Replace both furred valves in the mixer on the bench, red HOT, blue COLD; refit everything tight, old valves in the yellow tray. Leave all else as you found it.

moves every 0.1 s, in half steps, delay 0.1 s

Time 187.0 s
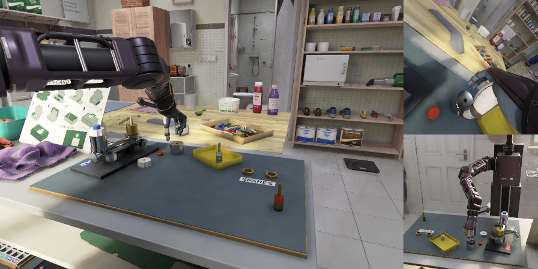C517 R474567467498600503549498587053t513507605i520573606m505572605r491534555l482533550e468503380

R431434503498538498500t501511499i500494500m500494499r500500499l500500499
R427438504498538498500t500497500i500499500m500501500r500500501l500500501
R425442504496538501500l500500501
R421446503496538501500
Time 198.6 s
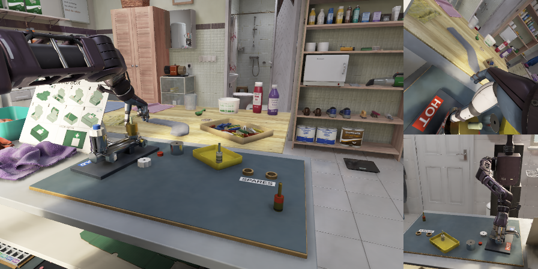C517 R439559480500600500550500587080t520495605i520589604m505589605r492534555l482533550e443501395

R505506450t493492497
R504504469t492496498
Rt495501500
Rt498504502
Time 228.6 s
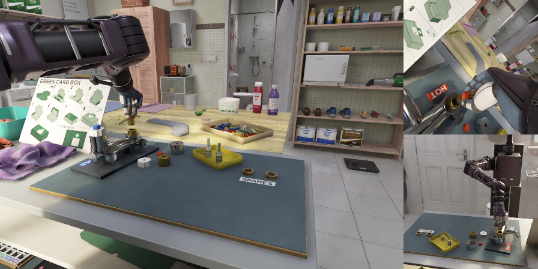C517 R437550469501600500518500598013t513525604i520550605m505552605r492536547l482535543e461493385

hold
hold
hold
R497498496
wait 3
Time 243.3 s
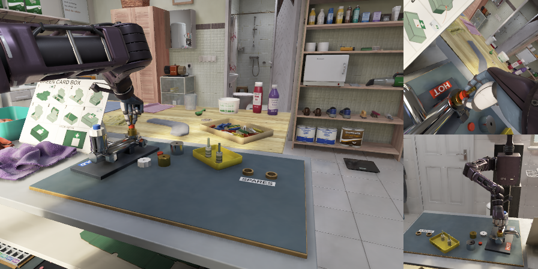C517 R437556468500600500518500598010t513528604i520554605m505548605r492534555l482533550e462496385

Rt500504500m500495500
Rt500504500m500496500
R497508496t500504500
R497516496t500504500
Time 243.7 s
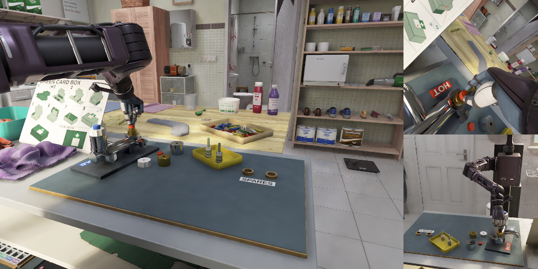C517 R437556468500600500518500598003t513533604i520554605m505543605r492534555l482533550e462496385

R497524496t500505498i500496499m500497499
R497530496t502515493i499490497m499493496r500500498l500500498
R498536498t503526486i498485495m499488494
R498542498t504529483i497483494m499487493r500500497
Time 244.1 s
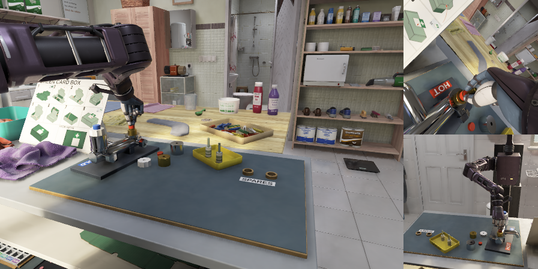C517 R437557468500600501518499598000t513535604i520553605m505540603r492534555l482533550e462497385

R500546500l501500498
R500550500t504526485m499493495r500500498
R502550502r500500498l501500498e494516503
hold
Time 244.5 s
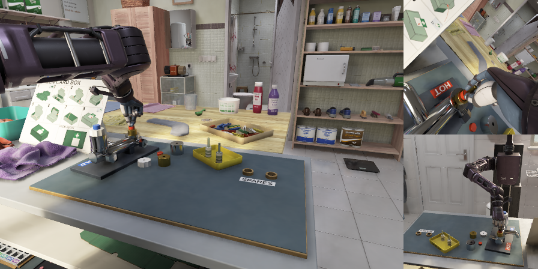C517 R437558468500600503518497598000t513538603i520555606m504535602r492534551l483533547e462498385

Rr500500498l500500498
hold
hold
R500536502t503524487i497483494m499494496r499501498l500501499
R500522502t502520490i498485495m499496497
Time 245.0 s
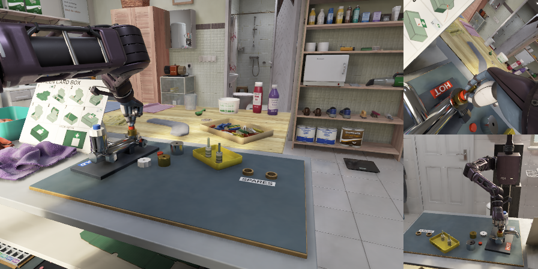C517 R437558468500600503517497598000t513538603i520555606m505535602r492533549l483533545e462498385

R500512502t502516492i498487496m500498498l500501499
R500502500t501515493i498488496m500499499
R498500500t500508497i498493498m500503501r500500501l500500501
R498498500t499492500i499500499m501515503r500499503l501498502
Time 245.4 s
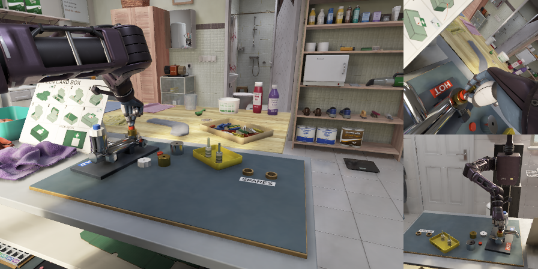C517 R437557468500600501517499598000t514537603i521554606m505536602r492534548l482534544e462497385

Rt498482501i499506500m501522503r500500506l500499504
Rt498481502i499507500m501520503r500500505
R498504502t499487501m500517502l500500503
R497510507t500506500i500495500m499499502r500500503l500500503
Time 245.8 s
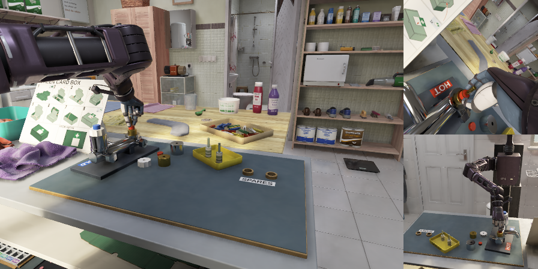C517 R437557468500600500518500598020t513523604i520559605m506553604r492534553l482533547e462497385

R497518507t500509500i500495500m499496501r500500502
R496518503t500507500i500494500
R498512498t500501500i500494500m500494499
Ri500498500m500494500
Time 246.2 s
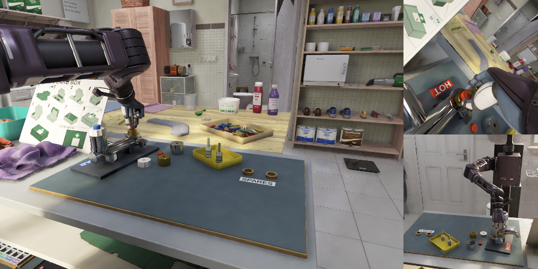C517 R437560469500600500518500598017t512525605i520555606m505554606r492534556l482533550e461499386

Rt501503499i500498499m500499499
Rt501509498i499496499m500498499r500500499l501500499
Rt501513496i499494498m500496497r500500497l501500498
Rt502514496m500495498
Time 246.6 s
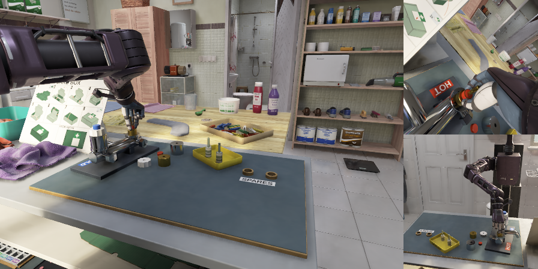C517 R437560469500600500518500598015t512526605i520554606m505553606r492534555l482533550e461499386

Ri499493498l501500498
Rr500500498l501500498
Rr500500498
Rt501510497i499495498m500496498r500500498l500500498
Rt501508498i499496499m500497499r500500498l500500498
Rt501507498r500500498
R498498498t501506498i500496499m500498499r500501499l500501499
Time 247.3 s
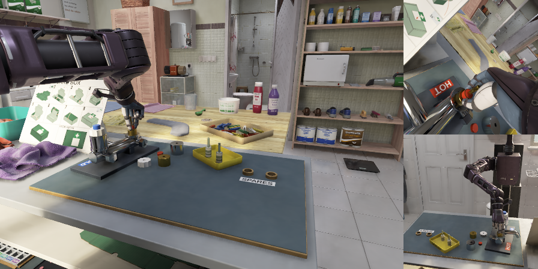C517 R437560469500600500518500598015t512526604i520555605m505553605r492533550l482533545e461499386

Rt501505499i500497499
R498496498l500501501
R496494499t501505499r500501501
Rm500498500
Rt501504499l500500501
Rr500500501
hold
Rt501506498i499496499l500499501
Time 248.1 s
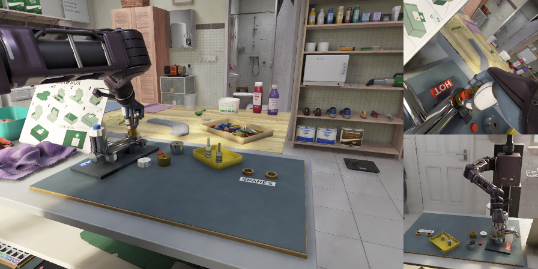C517 R437560469500600500518500598016t512526605i520555605m505553606r492535551l482534546e461499386

R498498498t502513496i499492498m499494497
R498500498500502500500t503521492i498488496m499490495r499500499l500500499
R498502498500512500500t503524491i498487496m499489495r499500498l501501498
R500504498500524500500
R501504496500530500500t504523491r500501498l500501498e487496509
R501506496500530500500r500501498
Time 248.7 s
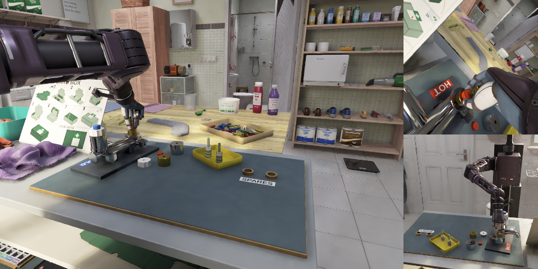C517 R437560469500600500525500597013t511527604i520554605m504552605r491535550l482534545e460499386

R501508496500528498500
R503510495500520498500
R503510495500498498500
R504510497498476500500
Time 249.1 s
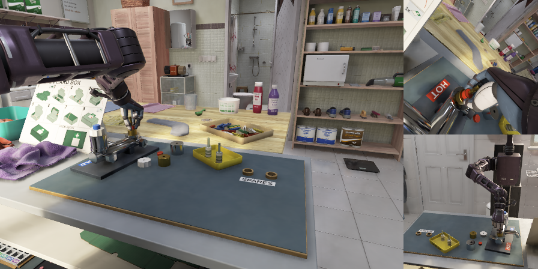C517 R437561468500600501541499591012t510529604i521554605m504552605r491536548l482535544e458498388

R504510497498462500500t507521491i497486495r500501499l500501499
R502508498498460500500
R498504498498472498500
R496500501e500492498
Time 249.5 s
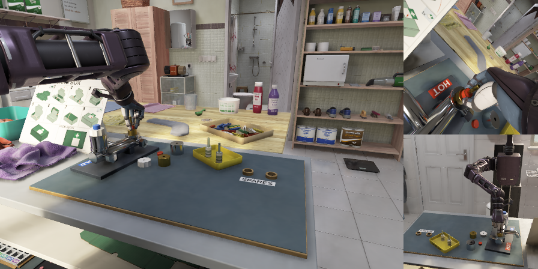C517 R438561468500600501520499598011t514529604i521555605m504550605r491536547l481536543e461499386

R494500501
hold
hold
R496498501t501517494i498488496m501494497
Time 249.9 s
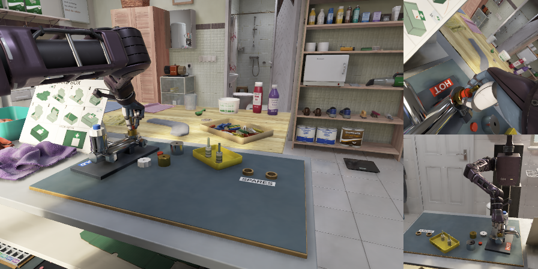C517 R438560468500600500518500598012t514528604i521555605m504550605r491536547l481536543e461498386

Rt500506498i499496499m500498499
Rt500499500i500501500m500501500
R496496499t500497500i500504500m499503500
R496482499t501496500i500505500m500505500
R496464501t500485500i500513500m500516500r500498502l501498502
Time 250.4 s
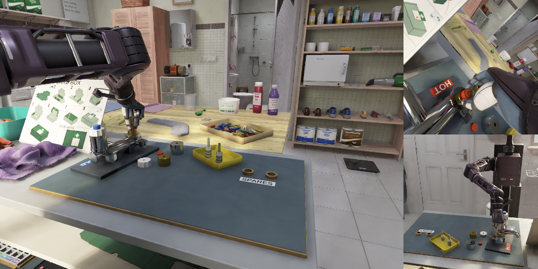C517 R438560469500600500517500598017t513525604i521557605m504552605r491536547l481536543e461498386

R499446504t500487500i499509500m501515500r500499503l501497503
R500438508t499491500i499505500m501510500r500498505l500499503
R500448512m501502500r500499503l500500502
R499464514l500500501
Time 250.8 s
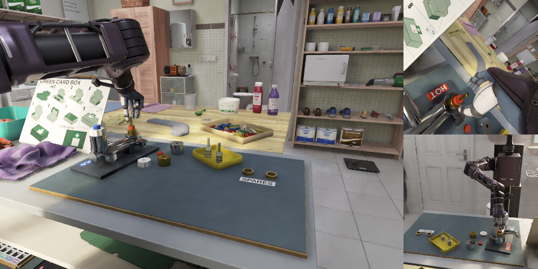C517 R438550470500600500517500598042t513512604i520567605m504567605r492534551l482533546e461494386

R498482511r500500502l500500501
Rl500500501
hold
Rr500500502l501500501
Rl501500501
R498498509l500500501
